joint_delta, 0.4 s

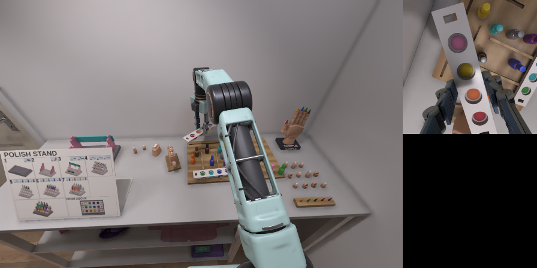R joints -11 54 -5 52 4 75 56, 676 108 181, -1 0 -100, -75 -66 1, 43. Torso joints 417. Base. Head -2 40. Camera 5 132 713, 76 -3 -65, -3 -100 0

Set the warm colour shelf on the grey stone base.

R403498471482526521740490 B500500500
